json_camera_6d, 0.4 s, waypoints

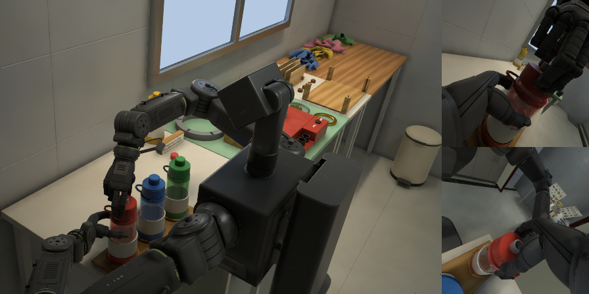R -243 144 1150, -13 85 51, -13 50 -86, 57, tips 13 3 104, 20 73 105, 5 72 105, -8 34 56, -18 32 50. L -258 202 1182, 80 13 58, 45 51 -73, 61, tips 12 -3 105, 20 -77 106, 5 -76 106, -9 -36 47, -18 -35 43. Base. Camera 1736, 13 -85 -51
{"right": {"position": [-0.243, 0.144, 1.150], "rotation": [0.983, 0.180, -0.044, -0.130, 0.499, -0.857], "gripper": 0.057, "thumb": [0.013, 0.003, 0.104], "index": [0.020, 0.073, 0.105], "middle": [0.005, 0.072, 0.105], "ring": [-0.008, 0.034, 0.056], "little": [-0.018, 0.032, 0.050]}, "left": {"position": [-0.258, 0.202, 1.182], "rotation": [0.393, -0.850, -0.352, 0.451, 0.511, -0.731], "gripper": 0.061, "thumb": [0.012, -0.003, 0.105], "index": [0.020, -0.077, 0.106], "middle": [0.005, -0.076, 0.106], "ring": [-0.009, -0.036, 0.047], "little": [-0.018, -0.035, 0.043]}, "base": [0.000, 0.000, 0.000]}

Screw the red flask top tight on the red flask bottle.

{"right": {"position": [-0.244, 0.144, 1.150], "rotation": [0.929, 0.284, -0.238, -0.348, 0.446, -0.825], "gripper": 0.040, "thumb": [0.014, 0.034, 0.100], "index": [0.019, 0.060, 0.105], "middle": [0.005, 0.061, 0.102], "ring": [-0.008, 0.034, 0.052], "little": [-0.017, 0.032, 0.048]}, "left": {"position": [-0.258, 0.202, 1.183], "rotation": [0.392, -0.850, -0.352, 0.452, 0.511, -0.731], "gripper": 0.047, "thumb": [0.013, -0.034, 0.101], "index": [0.019, -0.061, 0.106], "middle": [0.005, -0.062, 0.103], "ring": [-0.008, -0.034, 0.047], "little": [-0.018, -0.034, 0.043]}, "base": [0.001, 0.000, 0.000]}
